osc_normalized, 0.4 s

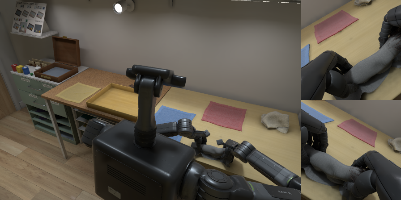R 500 -176 784, 7 28 -96, 97 21 13, 10, tips 15 32 125, 21 57 126, 4 56 125, -13 51 122, -27 53 109. L 497 -63 769, -2 -27 -96, -100 6 0, 18, tips 15 -29 125, 21 -61 125, 4 -62 126, -13 -61 122, -27 -63 109. Base. Camera -337 -272 1602, 71 46 -54, 54 -84 -1

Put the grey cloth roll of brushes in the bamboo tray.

[0.000, 0.000, 0.000, 0.000, 0.000, 0.000, 0.85, 0.000, 0.000, 0.000, 0.000, 0.000, 0.000, 0.000, 0.000, 0.000, 0.000, 0.000, 0.000, 0.000, 0.000, 0.000, 0.000, 0.000, 0.000, 0.000, 0.000, 0.000, 1.00, 0.005, -0.062, -0.011, 0.000, 0.034, -0.005, 0.000, 0.027, -0.006, 0.000, 0.022, 0.001, 0.003, 0.027, 0.000, 0.000, 0.000, 0.000]
